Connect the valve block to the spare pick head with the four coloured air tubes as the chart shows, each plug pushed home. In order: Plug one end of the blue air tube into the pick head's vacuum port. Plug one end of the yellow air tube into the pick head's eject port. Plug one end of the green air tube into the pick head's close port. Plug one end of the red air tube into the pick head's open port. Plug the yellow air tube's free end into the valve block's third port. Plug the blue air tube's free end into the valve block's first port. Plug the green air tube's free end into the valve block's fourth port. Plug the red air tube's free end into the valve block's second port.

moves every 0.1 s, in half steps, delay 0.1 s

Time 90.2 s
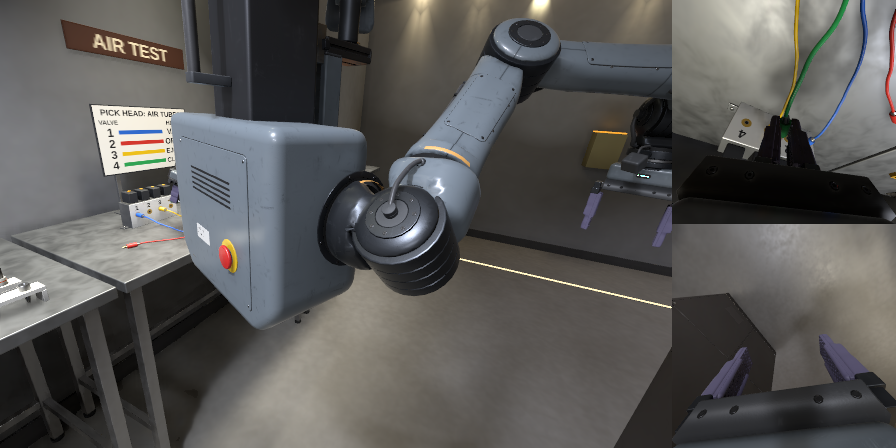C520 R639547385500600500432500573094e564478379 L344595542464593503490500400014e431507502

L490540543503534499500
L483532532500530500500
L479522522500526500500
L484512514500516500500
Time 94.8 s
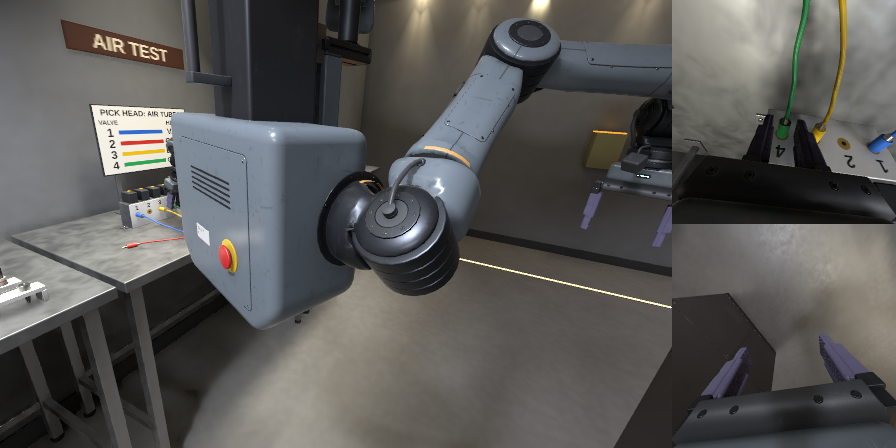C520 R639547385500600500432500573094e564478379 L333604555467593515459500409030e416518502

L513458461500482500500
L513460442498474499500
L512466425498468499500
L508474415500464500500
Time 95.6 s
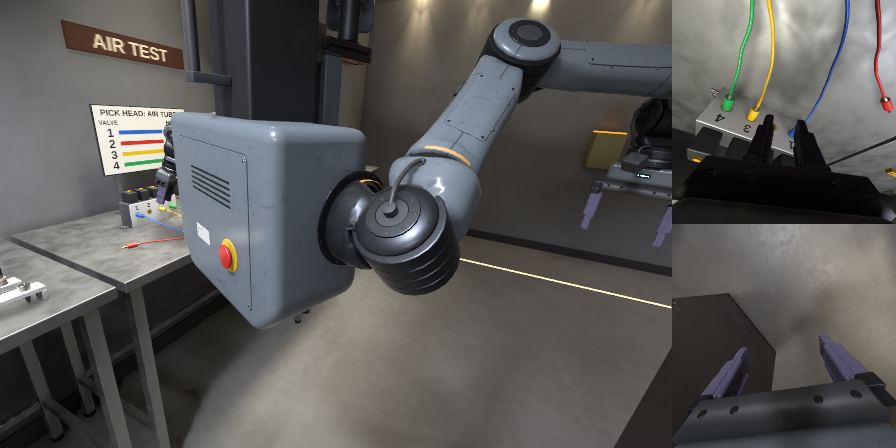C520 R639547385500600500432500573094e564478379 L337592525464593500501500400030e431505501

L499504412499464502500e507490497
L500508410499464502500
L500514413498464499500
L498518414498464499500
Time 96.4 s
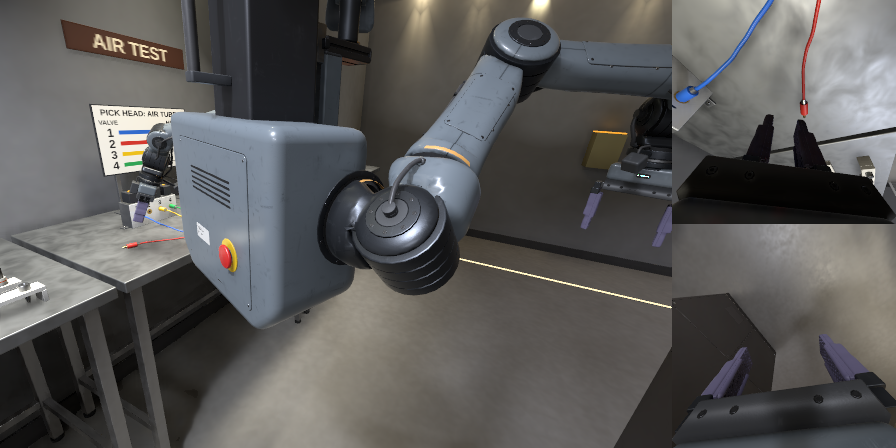C520 R639547385500600500432500573094e564478379 L336599487470593481554500416030e426505500

L499540464498466499500
L498530480498472499500
L500518493500480500500
L500510500
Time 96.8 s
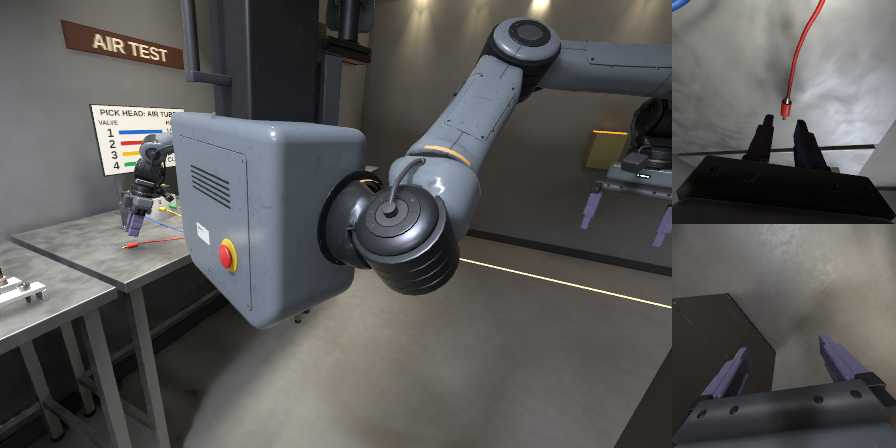C520 R639547385500600500432500573094e564478379 L336607480476593474573500431030e421507500

L502504501500498500500
L500500500
hold
hold
hold
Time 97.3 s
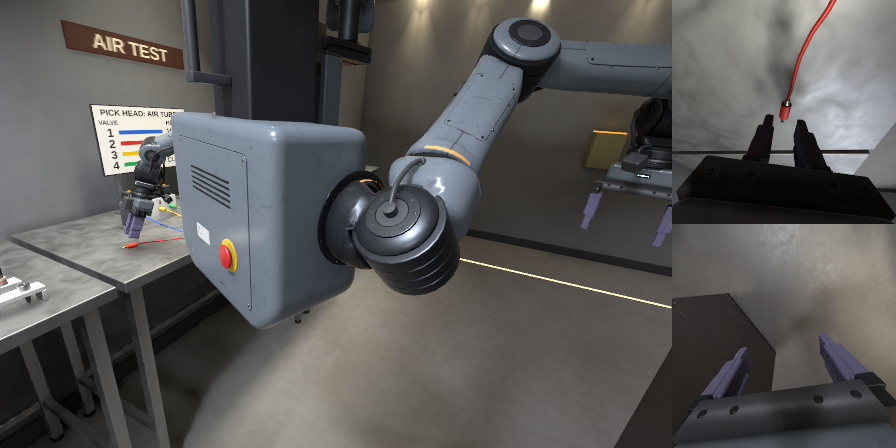C520 R639547385500600500432500573094e564478379 L336608480476593473574500433030e420507500

L500512500
L500524500
L500532500
L500534500
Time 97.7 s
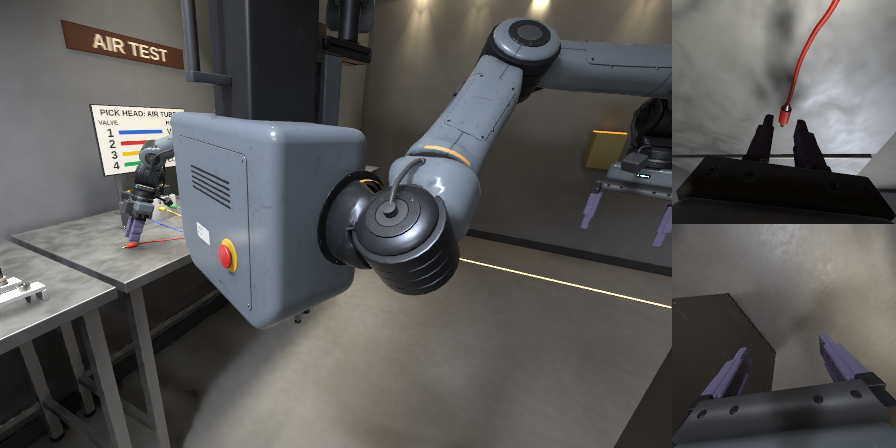C520 R639547385500600500432500573094e564478379 L336611480476593473574500433030e419508500

L500526500
L500516500
hold
L500502500
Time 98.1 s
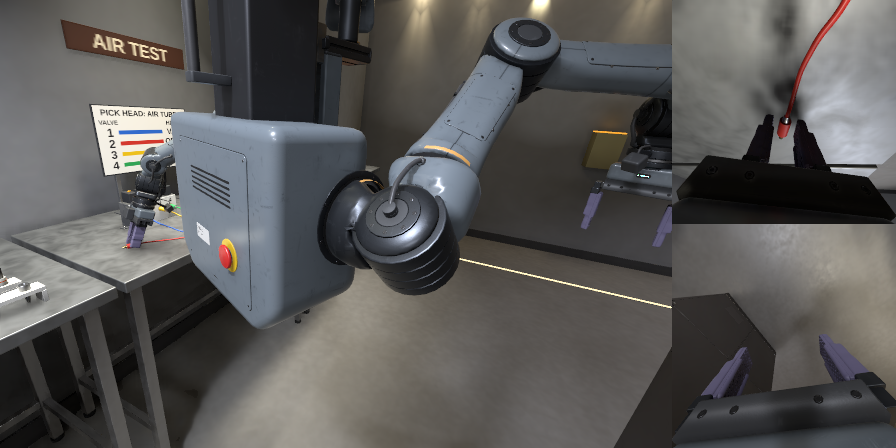C520 R639547385500600500432500573094e564478379 L336616480476593473574500433030e417511501

L500500500500500500470
hold
hold
hold
hold
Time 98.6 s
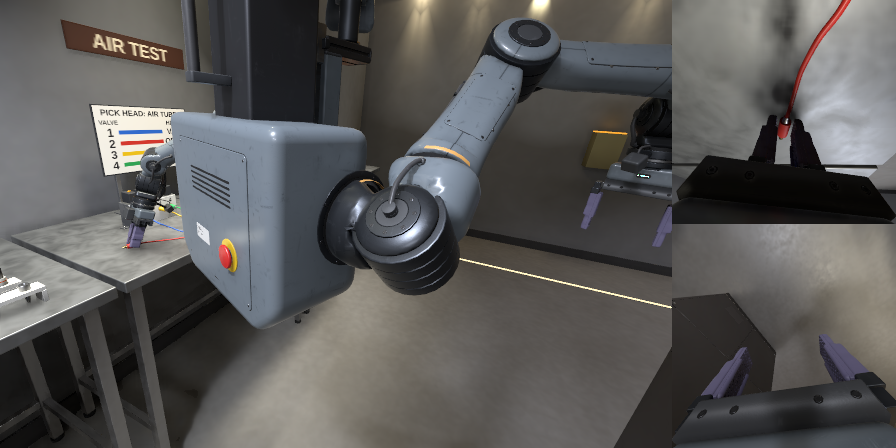C520 R639547385500600500432500573094e564478379 L336616480476593473574500433016e417511501

hold
hold
hold
L499492502500502500500
L495480504500504500500e504488498
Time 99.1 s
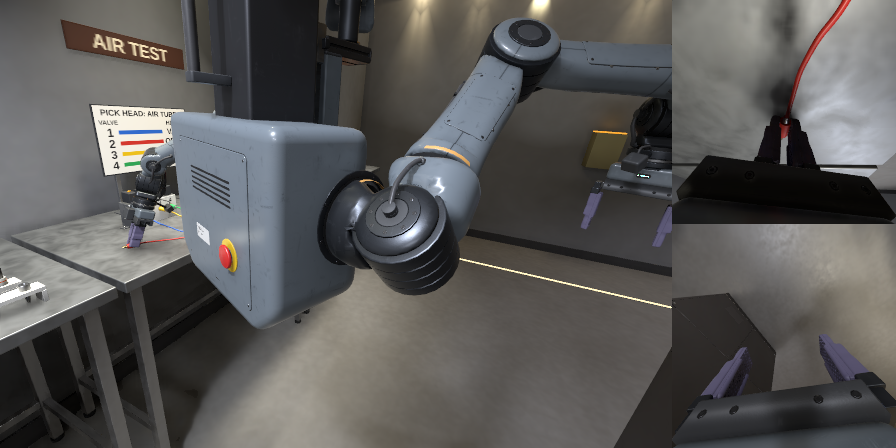C520 R639547385500600500432500573094e564478379 L336615480476593473574500433014e418511501

L490464508500514500500e511482497
L487450513500524500500
L489440521500532500500
L490434531500536500500
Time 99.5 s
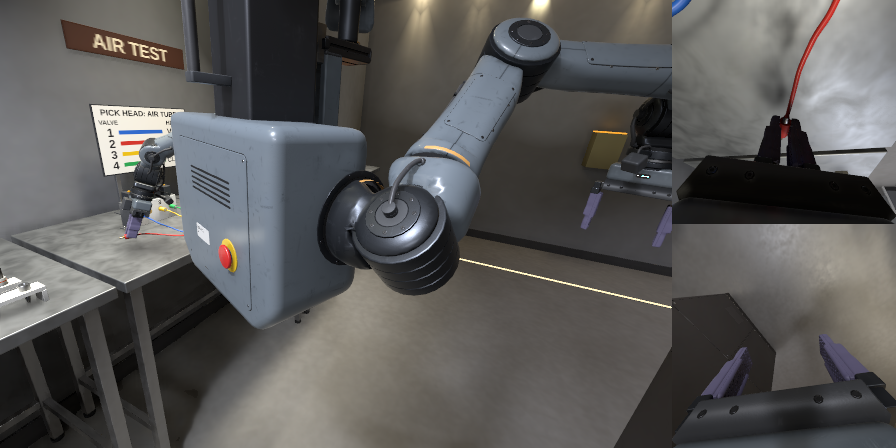C520 R639547385500600500432500573094e564478379 L334607482473593477564500423014e420508500

L491438541500536500500
L494444551500536500500
L498456563500538500500
L501470569500538500500
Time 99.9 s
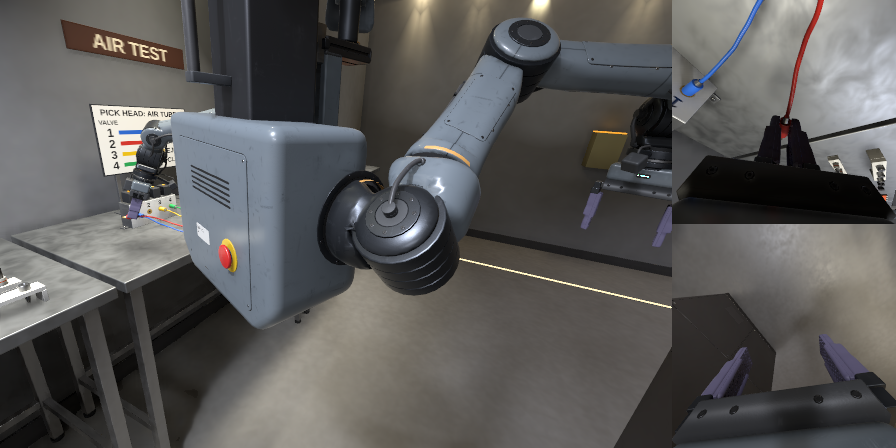C520 R639547385500600500432500573094e564478379 L332594492467593486540500408014e426504500

L505484571500538500500
L507496575500538500500
L507510575500536500500
L506522573501536498500e498510503
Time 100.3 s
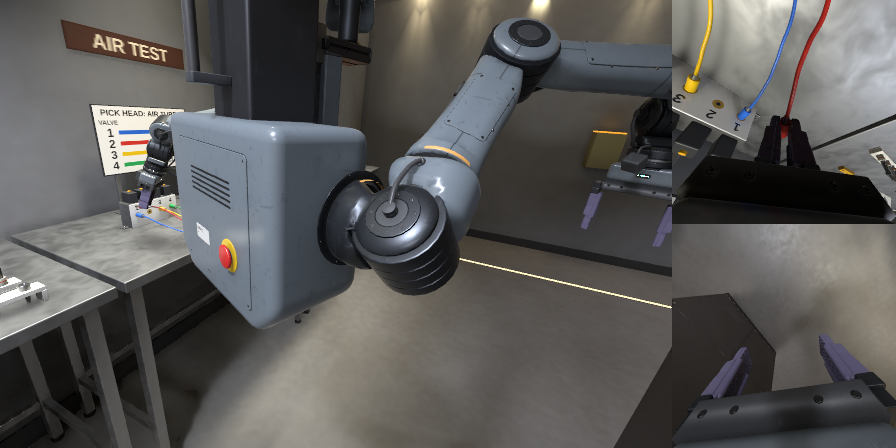C520 R639547385500600500432500573094e564478379 L334592511464593496508499400014e430505501

L504534569502538501500e491514504
L499540566502538501500
L494544555500538500500
L486542545500536500500
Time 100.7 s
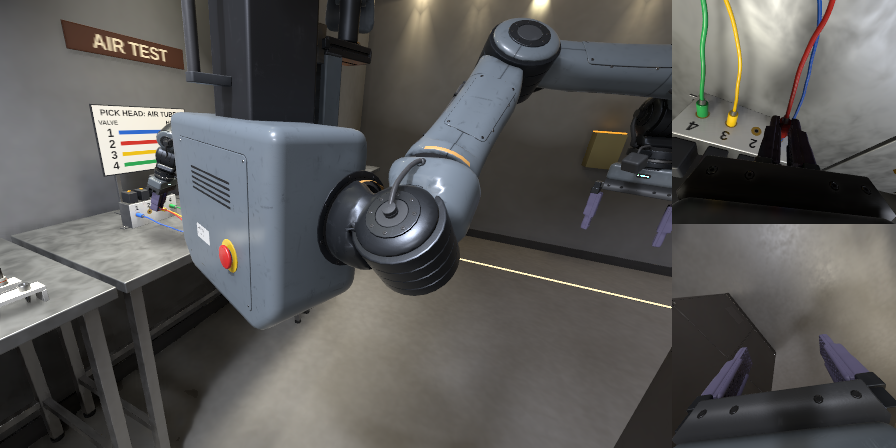C520 R639547385500600500432500573094e564478379 L334600525465593507479499402014e427510502

L482532533503532499500
L480522525503528499500
L483512515500518500500
L489506507
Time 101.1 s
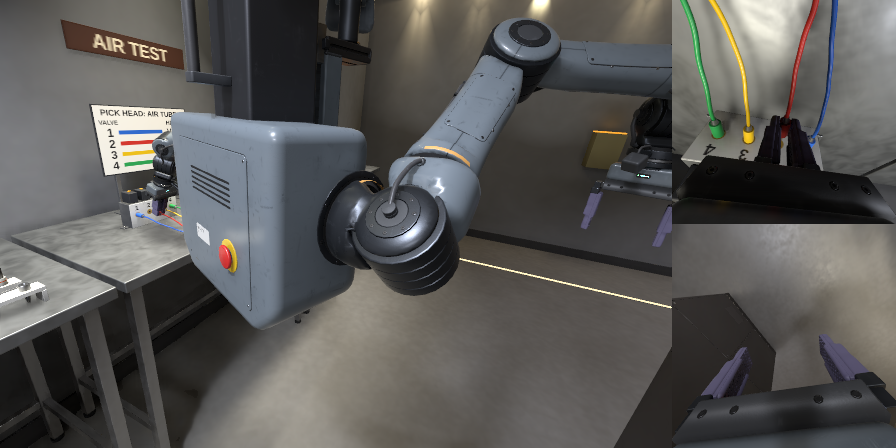C520 R639547385500600500432500573094e564478379 L330605531467593514459500409014e420515502

L493502503
hold
hold
hold
L494498501
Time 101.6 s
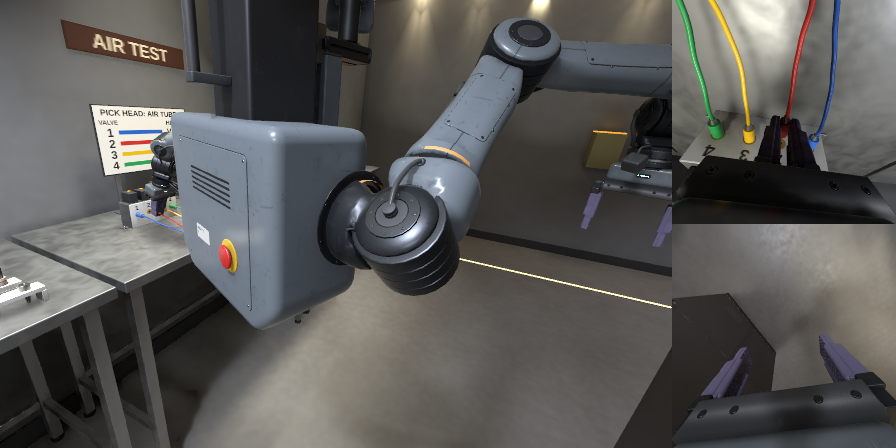C520 R639547385500600500432500573094e564478379 L329606532467593514459500409014e419515502

L488498504
L487500506
L490500505
L492500505502500501500
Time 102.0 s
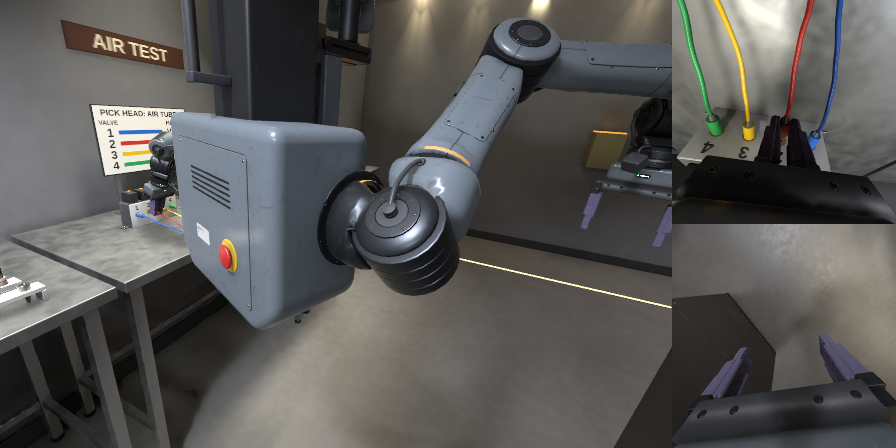C520 R639547385500600500432500573094e564478379 L327606533467593514459500409014e417516502

L492500505
L491498504
L489498503
L492498502501500503500
